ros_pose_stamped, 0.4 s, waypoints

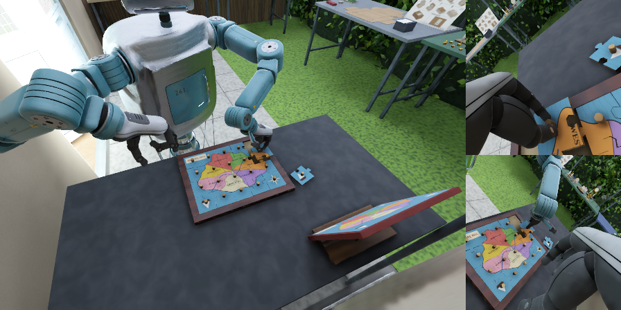R 443 -320 309, 1 1 -100, 27 96 1, 40, tips 16 9 124, 15 84 126, 6 44 74. L 491 53 66, 1 1 -100, -19 -98 -1, 0, tips 15 -37 124, 16 -60 125, 7 -44 68. Base. Camera 796 -450 677, -45 49 -75, 74 67 -1
right_pose: {position: {x: 0.4431, y: -0.3201, z: 0.3090}, orientation: {x: 0.135, y: 0.991, z: 0.004, w: 0.002}}
right_gripper: {position: 0.0401}
right_thumb: {thumb_x: 0.0156, thumb_y: 0.0091, thumb_z: 0.1244}
right_index: {index_x: 0.0154, index_y: 0.0844, index_z: 0.1256}
right_middle: {middle_x: 0.0065, middle_y: 0.0438, middle_z: 0.0739}
left_pose: {position: {x: 0.4910, y: 0.0527, z: 0.0661}, orientation: {x: -0.995, y: 0.095, z: -0.005, w: 0.003}}
left_gripper: {position: 0.0001}
left_thumb: {thumb_x: 0.0152, thumb_y: -0.0368, thumb_z: 0.1243}
left_index: {index_x: 0.0156, index_y: -0.0601, index_z: 0.1250}
left_middle: {middle_x: 0.0065, middle_y: -0.0439, middle_z: 0.0679}
base: {forward: 0.0000, left: 0.0000, turn_left: 0.000}

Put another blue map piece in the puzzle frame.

right_pose: {position: {x: 0.4437, y: -0.3206, z: 0.3093}, orientation: {x: 0.134, y: 0.991, z: 0.002, w: 0.001}}
right_gripper: {position: 0.0404}
right_thumb: {thumb_x: 0.0155, thumb_y: 0.0092, thumb_z: 0.1244}
right_index: {index_x: 0.0154, index_y: 0.0846, index_z: 0.1256}
right_middle: {middle_x: 0.0057, middle_y: 0.0432, middle_z: 0.0736}
left_pose: {position: {x: 0.4842, y: 0.0475, z: 0.0538}, orientation: {x: -0.996, y: 0.091, z: -0.001, w: 0.002}}
left_gripper: {position: 0.0000}
left_thumb: {thumb_x: 0.0154, thumb_y: -0.0408, thumb_z: 0.1231}
left_index: {index_x: 0.0158, index_y: -0.0565, index_z: 0.1239}
left_middle: {middle_x: 0.0065, middle_y: -0.0438, middle_z: 0.0676}
base: {forward: 0.0003, left: 0.0001, turn_left: 0.000}
